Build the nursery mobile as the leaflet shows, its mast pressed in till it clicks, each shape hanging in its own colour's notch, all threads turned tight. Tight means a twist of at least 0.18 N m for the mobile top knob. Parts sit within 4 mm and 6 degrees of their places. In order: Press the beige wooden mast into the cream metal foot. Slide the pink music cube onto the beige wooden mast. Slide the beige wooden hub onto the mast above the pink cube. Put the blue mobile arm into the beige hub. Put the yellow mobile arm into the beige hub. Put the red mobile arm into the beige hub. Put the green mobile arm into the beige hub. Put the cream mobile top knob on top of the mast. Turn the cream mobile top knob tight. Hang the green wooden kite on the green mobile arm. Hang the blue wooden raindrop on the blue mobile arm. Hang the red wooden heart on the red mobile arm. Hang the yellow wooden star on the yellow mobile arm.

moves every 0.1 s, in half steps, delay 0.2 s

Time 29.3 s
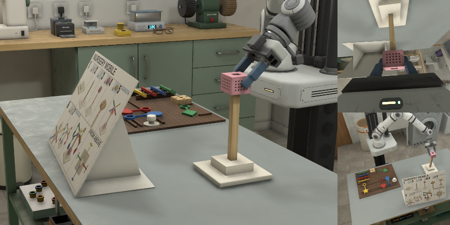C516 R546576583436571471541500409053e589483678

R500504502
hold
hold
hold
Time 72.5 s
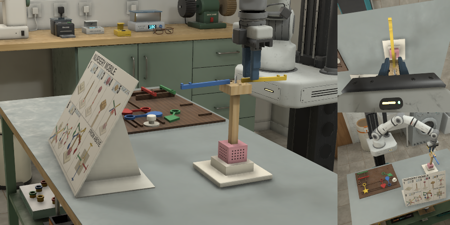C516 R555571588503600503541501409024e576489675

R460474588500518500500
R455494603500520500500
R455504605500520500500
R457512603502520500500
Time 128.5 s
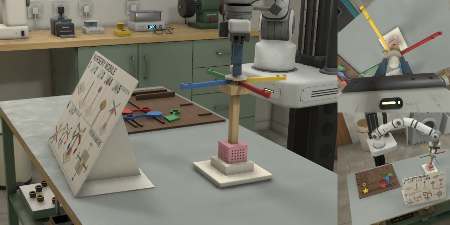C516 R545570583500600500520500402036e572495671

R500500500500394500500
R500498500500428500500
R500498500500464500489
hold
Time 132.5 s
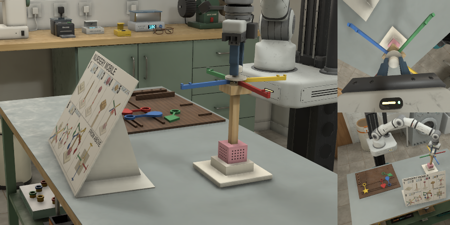C516 R545570583500600501542499591028e572495671

R500498500500542500500
R500498500500566500500
R500498500500594500500
R502498500500608500500
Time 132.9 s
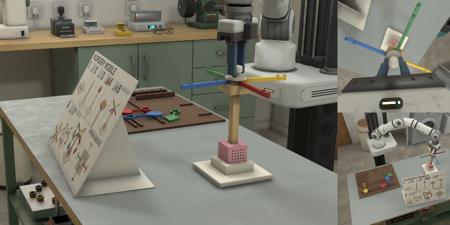C516 R545570583500600501568499574028e572495670

R502498500500604500500
R500498500500570498500
R500498500498534498500
R502498500498516500500
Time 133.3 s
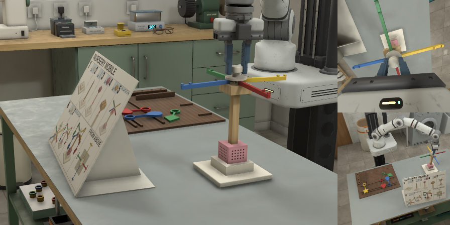C516 R545570583500600501599500516028e572495670

R502498500500512500500
R500500500500512500500
R500500500500512500500
hold
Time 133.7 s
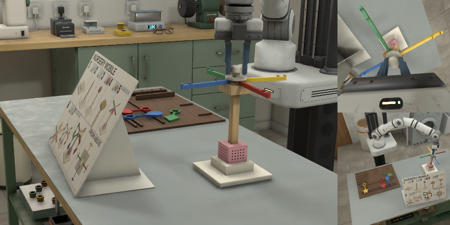C516 R545570583500600500600500497028e572495671

hold
R500500500500498500510
R500500500500490500508
R500500500500454500500
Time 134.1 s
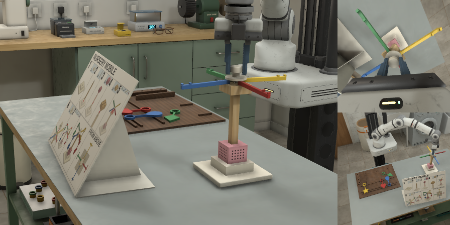C516 R545570583500600500600500492028e572495671

R500500500500418500500
R500498500500400500500
R500498500500396500500
R500500502500396500500
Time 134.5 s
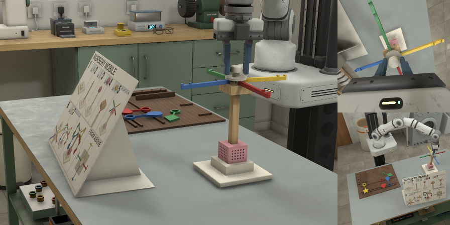C516 R545570583500600500594500533036e572495670

R500500502500396502500
R500498500500396502500
R502498500500396500500
R502500500500398500500
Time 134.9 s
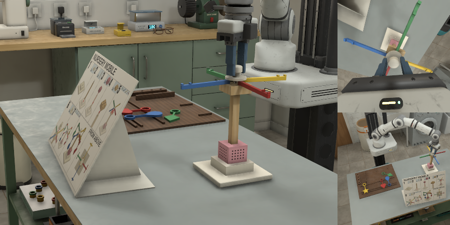C516 R545570583500600500553500585036e572495671

R500500500500398500500
R500500500500396500500
R500500500500396500500
R500500500500396502500
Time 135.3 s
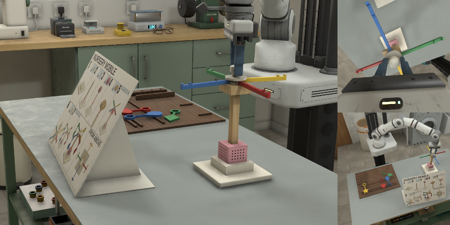C516 R545570583501600500470500596036e572495671

R500498502500396502500
R500498500500396500500
R500500500500396500500
R500502500500398502500
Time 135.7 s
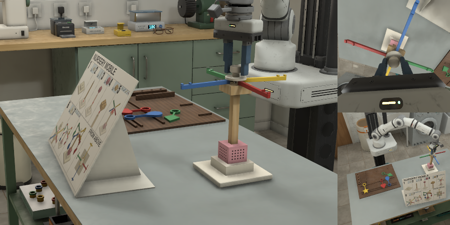C516 R545570583500600500417500556036e572495671

R502500500500398502500
R502498500500396500500
R500500500500396500500
R498500500500396502500
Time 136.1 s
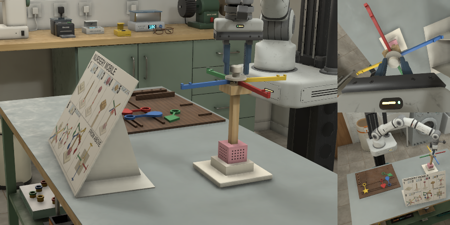C516 R546570583500600500403500474036e572495671

R500498502500396502500
R502498500500396500500
R500500500500402500500
R498500500500432500500
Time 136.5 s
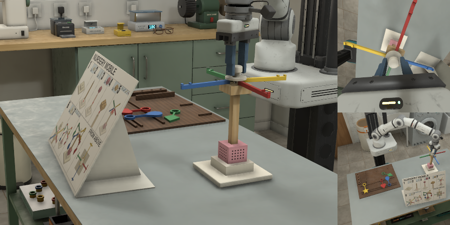C516 R545570583500600500449500414036e572495671

R500500500500466502481
hold
R502498500500506500500
R500498500500548498500
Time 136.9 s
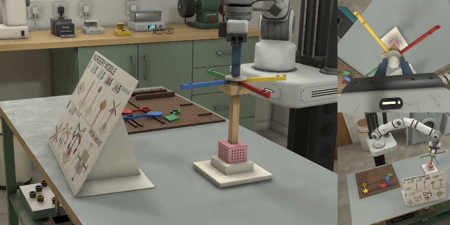C516 R545570583500600500489500401036e572495671

R500498500500588500500
R500498500500606500500
R500498500500608498500
R500498500500608498500
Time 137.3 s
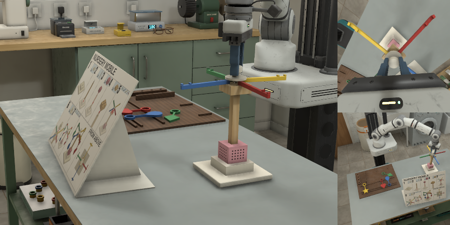C516 R545570583500600500449500414028e572495671

R500498502500610500500
R500498502500610498500
R500498500500610498500
R502498500500610498500
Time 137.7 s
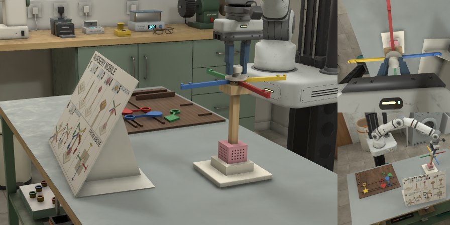C516 R545570583500600500405500468027e572495671

R502498500500610498500
R502498500498608498500
R502498500498608498500
R502498500498610498500
